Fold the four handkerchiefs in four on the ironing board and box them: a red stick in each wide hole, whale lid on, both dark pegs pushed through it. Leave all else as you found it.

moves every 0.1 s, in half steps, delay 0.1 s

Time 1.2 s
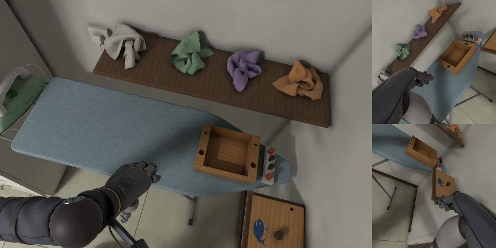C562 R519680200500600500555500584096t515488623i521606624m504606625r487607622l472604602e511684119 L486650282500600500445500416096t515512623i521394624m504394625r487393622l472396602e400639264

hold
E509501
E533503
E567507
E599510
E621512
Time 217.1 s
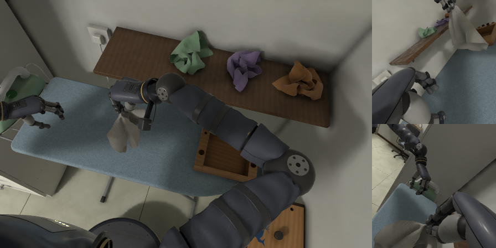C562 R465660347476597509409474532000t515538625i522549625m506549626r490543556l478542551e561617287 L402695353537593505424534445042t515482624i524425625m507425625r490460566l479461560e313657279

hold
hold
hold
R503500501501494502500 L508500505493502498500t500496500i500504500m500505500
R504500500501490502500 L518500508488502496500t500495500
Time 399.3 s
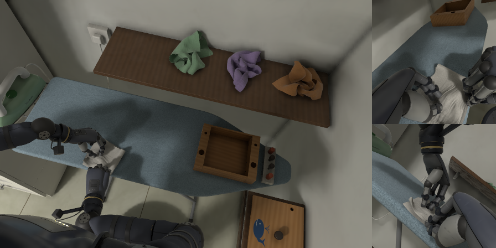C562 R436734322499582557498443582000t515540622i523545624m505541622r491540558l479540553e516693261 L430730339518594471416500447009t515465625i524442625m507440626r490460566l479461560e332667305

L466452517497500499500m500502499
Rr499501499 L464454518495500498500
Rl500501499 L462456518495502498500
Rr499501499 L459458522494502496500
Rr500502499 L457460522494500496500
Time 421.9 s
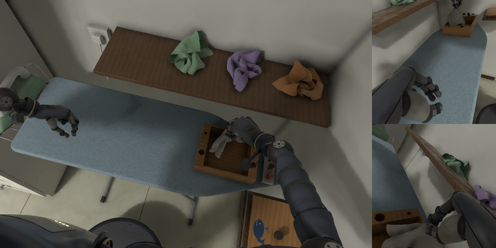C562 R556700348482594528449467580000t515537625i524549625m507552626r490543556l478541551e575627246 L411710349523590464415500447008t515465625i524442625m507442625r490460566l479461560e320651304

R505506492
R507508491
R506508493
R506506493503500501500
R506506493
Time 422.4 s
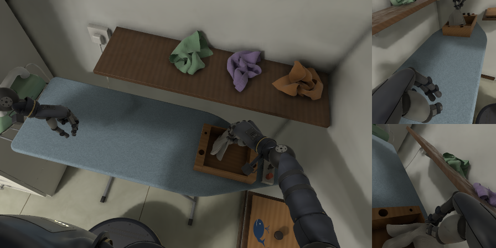C562 R557702346481594529450465579000t515537625i524549625m507552626r490543556l478541551e574629244 L411710349523590464415500447008t515465625i524442625m507442625r490460566l479461560e320651304

R506508493
R504508494
R504508492503500501500e498510490
R504506492e498512490
R505506492
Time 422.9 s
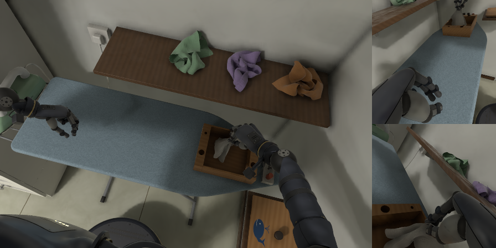C562 R559704344480593530450464579000t515537625i524549625m507552626r490543556l478541551e574631243 L411710349523590464415500447008t515465625i524442625m507442625r490460566l479461560e320651304

R505506492
R505508492501500502500
R504508492
R504508494
R506506493502500499500
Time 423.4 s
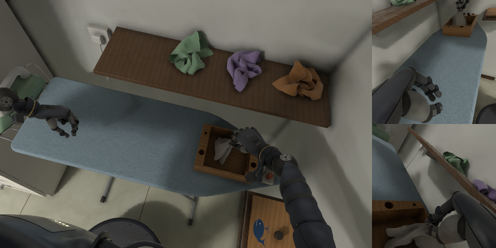C562 R560706342480593531450463579000t515537625i524549625m507552626r490543556l478541551e574632242 L411710349523590464415500447008t515465625i524442625m507442625r490460566l479461560e320651304

R505506492503500501500e498508490
R505506490e498512490
R504508492
R504508494
R504508492503500501500
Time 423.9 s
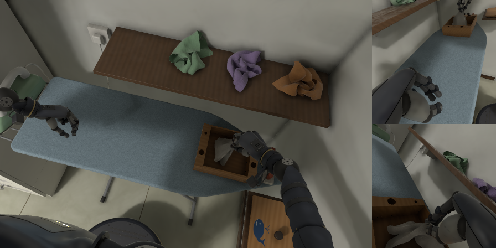C562 R561708340479593532451462578000t515537625i524549625m507552626r490543556l478541551e574633240 L411710349523590464415500447008t515465625i524442625m507442625r490460566l479461560e320651304

R504506492
R505506492
R505506492
R505508492501500502500
R504508492
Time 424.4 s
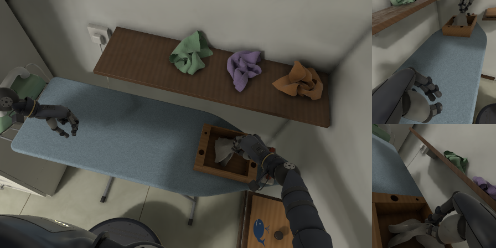C562 R563710338478592533451461578000t515537625i524549625m507552626r490543556l478541551e573634239 L411710349523590464415500447008t515465625i524442625m507442625r490460566l479461560e320651304

R504508492
R504508492
R504508492502500499500
R504508492
R505508492
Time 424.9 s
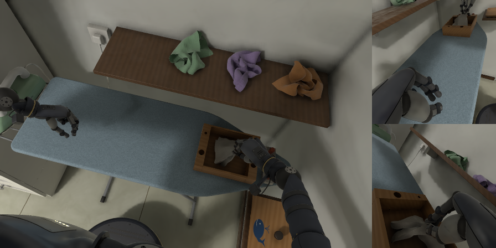C562 R564712335478592534451460577000t515537625i524549625m507552626r490543556l478541551e573636237 L411710349523590464415500447008t515465625i524442625m507442625r490460566l479461560e320651304

R506506493501500502500
R504506494
R504508492
R504508492
R504508492
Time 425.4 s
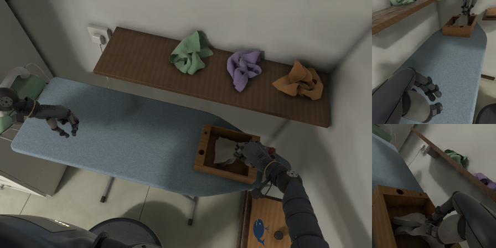C562 R565714334478591534451459577000t515537625i524549625m507552626r490543556l478541551e573638236 L411710349523590464415500447008t515465625i524442625m507442625r490460566l479461560e320651304

R504508492
R504508492
R504508494
R504508494
R504508492
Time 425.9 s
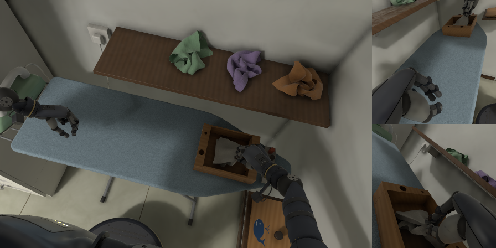C562 R566716332478591534451459577000t515537625i524549625m507552626r490543556l478541551e572639236 L411710349523590464415500447008t515465625i524442625m507442625r490460566l479461560e320651304

R504508492
R504506494
R504508494
R504508492
R504508492
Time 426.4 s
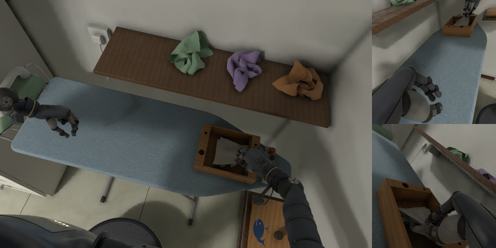C562 R567718330478591534451459577000t515537625i524549625m507552626r490543556l478541551e572641235 L411710349523590464415500447008t515465625i524442625m507442625r490460566l479461560e320651304

R504508492
R504510492
R504508494
R504506494
R502504495e496510495
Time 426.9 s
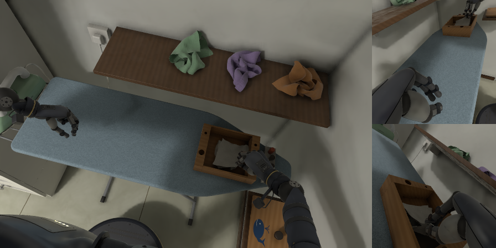C562 R568721328478591534451459577000t515537625i524549625m507552626r490543556l478541551e571642234 L411710349523590464415500447008t515465625i524442625m507442625r490460566l479461560e320651304

hold
hold
hold
hold
R498502501499500498500
R500504500497500497500
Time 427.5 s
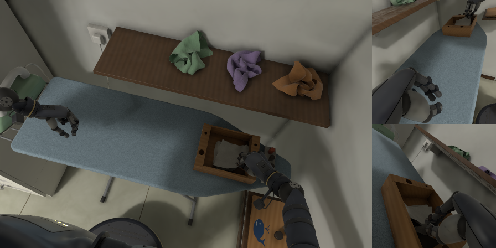C562 R568721328478592534451460577000t515537625i524549625m507552626r490543556l478541551e571643234 L411710349522590464415500447008t515465625i524442625m507442625r490460566l479461560e320651304

R500506500494500496500
R500508500492500495500
R498510501492500495500e499504503
R498510501492500495500e498506501
R497512499491500493500e499506503
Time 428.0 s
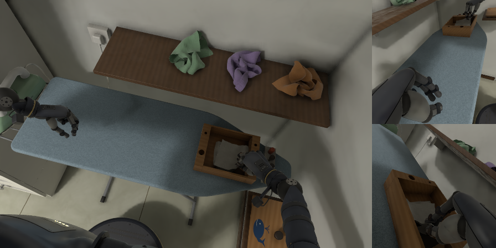C562 R568724328482595527449467580000t515537625i524549625m507552626r490543556l478541551e571643235 L411710349523590464415500447008t515465625i524442625m507442625r490460566l479461560e320651304

R500510500491500493500
R500510500491500493500
R500510500491500493500
R500508500492500495500
R500506500494500496500
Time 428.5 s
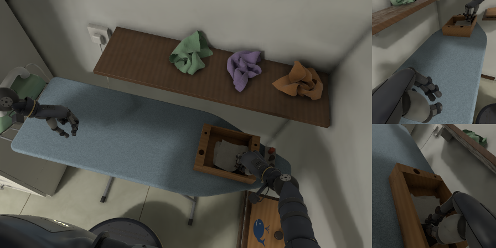C562 R568726327488597519448478582000t515537625i524549625m507552626r490543556l478541551e571643236 L411710349522590464415500447008t515465625i524442625m507442625r490460566l479461560e320651304

R500504500
hold
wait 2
R498500501t504530487i495487494m498487493r500499501l500500501
R499500503t502514494i498498498m499497496l500499503
R499498503t501499499i502510501m501507499r500498505l501498507
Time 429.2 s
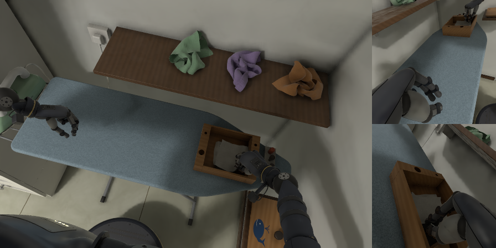C562 R568727327489598518447479582000t513537625i520551626m503552626r490543556l478541551e571643237 L411710349523590464415500447008t515465625i524442625m507442625r490460566l479461560e320651304

Rt502494499i504513500m502510500r500498509l500498505
R498498501t501492500i503510499m502510501l500499503
R499498503i501505499m501505501l500500502
Rt500498500i500500499r500500502
R498500501m500499500
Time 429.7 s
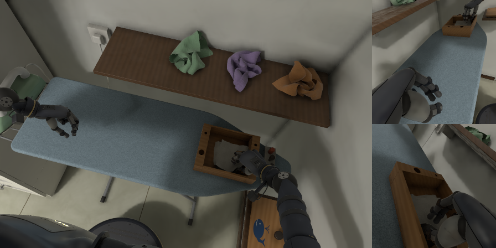C562 R568727328489598518447479582017t515531624i524563625m506563625r490540565l478539558e571643237 L411710349523590464415500447008t515465625i524442625m507442625r490460566l479461560e320651304

Ri500499500l501500501
hold
Rl500500501
Rl500500501
hold
R500498500
R502492499
